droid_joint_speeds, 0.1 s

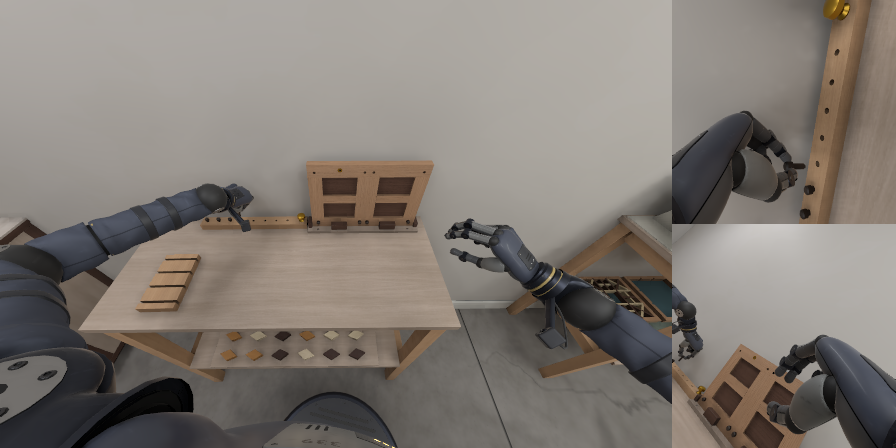R joints 10 69 -30 116 4 26 58, 478 -173 231, 47 73 -50, 27 42 87, 32, tips 15 24 124, 24 70 125, 6 70 126, -10 40 66, -22 39 60. L joints 53 66 -67 93 32 -48 15, 607 457 84, 18 51 -84, -94 33 0, 1, tips 15 -36 124, 16 -58 126, 6 -44 67, -10 -40 59, -21 -40 54. Torso joints 766. Base. Head 12 47. Camera 128 17 617, 67 14 -73, 21 -98 0

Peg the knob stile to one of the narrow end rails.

[0.02, -0.01, -0.02, -0.01, -0.01, 0.00, 0.01, 0.67, 0.000, 0.000, 0.000, 0.000, 0.000, 0.000, 0.000, 0.000, 0.000, 0.000, 0.000, 0.000, 0.000, 0.000, 0.000, -0.19, 0.07, -0.09, 0.75, -1.05, -0.23, 0.12, 1.00, 0.000, 0.000, 0.000, 0.000, 0.000, 0.000, 0.000, -0.001, -0.014, 0.000, 0.000, 0.000, -0.002, -0.003, -0.011, 0.000, 0.000, 0.000, 0.00, 0.00, 0.00]
